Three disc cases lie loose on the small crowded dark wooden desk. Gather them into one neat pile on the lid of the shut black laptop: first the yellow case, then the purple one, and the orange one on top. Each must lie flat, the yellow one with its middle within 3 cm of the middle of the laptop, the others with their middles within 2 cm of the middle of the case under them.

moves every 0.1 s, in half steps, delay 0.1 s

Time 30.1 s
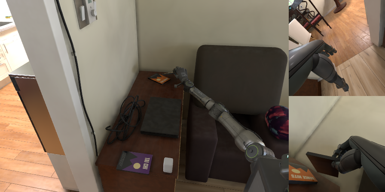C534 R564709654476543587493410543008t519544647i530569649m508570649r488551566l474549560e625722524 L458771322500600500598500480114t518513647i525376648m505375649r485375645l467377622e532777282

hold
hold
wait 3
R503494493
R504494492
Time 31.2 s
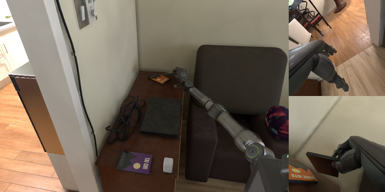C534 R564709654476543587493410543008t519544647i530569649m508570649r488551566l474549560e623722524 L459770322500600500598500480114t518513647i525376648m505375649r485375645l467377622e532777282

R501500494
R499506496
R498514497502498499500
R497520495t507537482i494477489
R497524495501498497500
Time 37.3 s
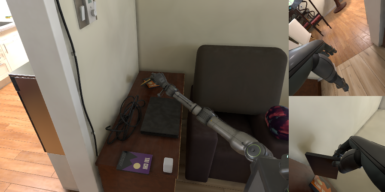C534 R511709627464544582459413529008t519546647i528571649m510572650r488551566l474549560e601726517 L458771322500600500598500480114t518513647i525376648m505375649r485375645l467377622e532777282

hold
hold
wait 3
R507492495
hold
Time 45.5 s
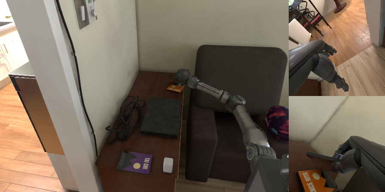C534 R568707629484569571477428565008t518544648i527568648m508570648r488551566l474549560e653705526 L459770322500600500598500480114t518513647i525376648m505375649r485375645l467377622e532777282

R503480508
R495468521499504503500
R489456527501504504500
R490444524
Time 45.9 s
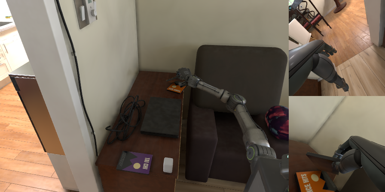C534 R569704631485569570479428566008t518544648i527569649m508570649r488551566l474549560e651705526 L459770322500600500598500480114t518513647i525376648m505375649r485375645l467377622e532777282

R497436517502504503500t506538481m498483492
R517438517501506504500
R538450520500510507500
R554468526500514510500
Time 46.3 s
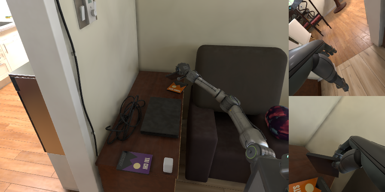C534 R568695635485569570482428567008t518545647i527570649m508571649r488551566l474549560e643706526 L458770322500600500598500480114t518513647i525376648m505375649r485375645l467377622e532777282

R561482528500516510500
R564494529500516510500
R564502529497516509500
R564508529497516509500
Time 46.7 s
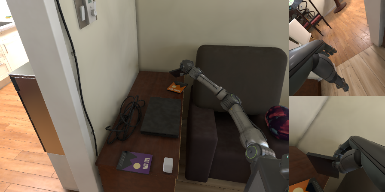C534 R577691640487569571492428569008t518545647i527570649m507571649r488551566l474549560e644703526 L459770322500600500598500480114t518513647i525376648m505375649r485375645l467377622e532777282

R557518526498514508500
R541534513499510506500
R523550498498506504500
R510552479497504502500
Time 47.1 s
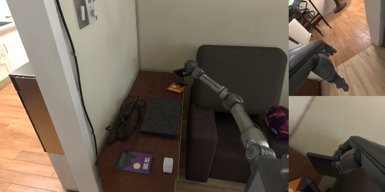C534 R587695645489570571502429570008t518545647i527570649m507571649r488551566l474549560e647702526 L459770322500600500598500480114t518513647i525376648m505375649r485375645l467377622e532777282

R502544464496502501500t504537482
R500530461
R499520464496500498500
R497512471
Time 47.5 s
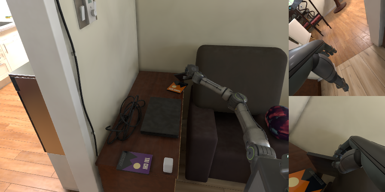C534 R588704641490571570504430572008t518545647i527570649m507571649r488551566l474549560e654701525 L459770322500600500598500480114t518513647i525376648m505375649r485375645l467377622e532777282

R493506473
R487498467
R484494460496502501500
R481490452
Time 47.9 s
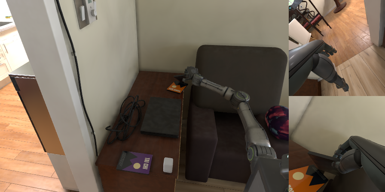C534 R586706636490572569503431572008t518544648i527570649m507570649r488551566l474549560e657698525 L459770322500600500598500480114t518513647i525376648m505375649r485375645l467377622e532777282

R481492448494504502500
R480490446494504502500
R479490444493504500500
R479490444493504500500
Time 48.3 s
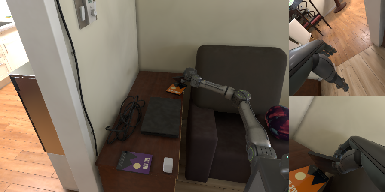C534 R582705628491573568506432574008t519544648i527570649m507570649r488551566l474549560e658695524 L459770322500600500598500480114t518513647i525376648m505375649r485375645l467377622e532777282

R479492444494504502500
R481492448494506502500
R483492451494506502500
R486494459
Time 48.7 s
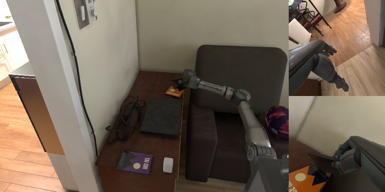C534 R578704619493575566508435575008t519544648i527570649m507570649r488551566l474549560e657695524 L459770322500600500598500480114t518513647i525376648m505375649r485375645l467377622e532777282

R491494470497502499500
R496496481497502499500
hold
hold
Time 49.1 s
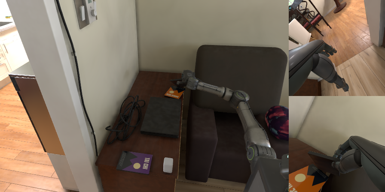C534 R575703613494576565510436576008t519544648i527570649m507570649r488551566l474549560e655697525 L459770322500600500598500480114t518513647i525376648m505375649r485375645l467377622e532777282

hold
R504496492
R504496488t503538481i498481492
R505496482
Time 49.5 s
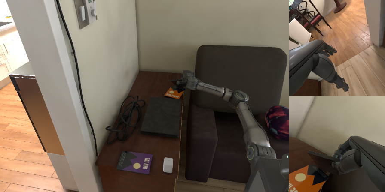C534 R575703613494576564510436577008t519544648i527570649m507570648r488551566l474549560e655697525 L459770322500600500598500480114t518513647i525376648m505375649r485375645l467377622e532777282

R507496478
R506498477
R507496478
R504498485
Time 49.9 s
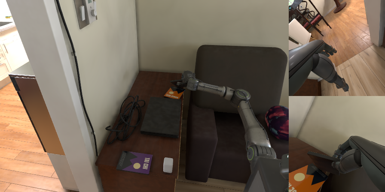C534 R575703610494576564510436576008t518544648i528569649m507570649r488551566l474549560e657693524 L459770322500600500598500480114t518513647i525376648m505375649r485375645l467377622e532777282

hold
hold
hold
hold
